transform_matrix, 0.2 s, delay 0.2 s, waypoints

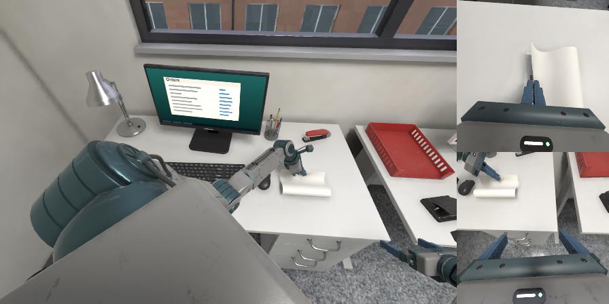R 638 -148 898, 41 52 -75, 78 -62 0, 110. L 733 242 772, 44 -43 -79, -72 -69 -3, 2. Camera 106 60 1541, 43 50 -75, 76 -65 0
right matrix: 0.465 0.782 0.414 0.638 0.584 -0.623 0.521 -0.148 0.666 0.000 -0.746 0.898; gripper: 0.110
left matrix: 0.535 -0.720 0.442 0.733 -0.578 -0.693 -0.430 0.242 0.616 -0.026 -0.787 0.772; gripper: 0.002

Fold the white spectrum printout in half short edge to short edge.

right matrix: 0.464 0.782 0.415 0.638 0.584 -0.623 0.521 -0.148 0.666 0.001 -0.746 0.898
left matrix: 0.527 -0.719 0.453 0.735 -0.586 -0.693 -0.419 0.244 0.616 -0.045 -0.786 0.771; gripper: 0.020
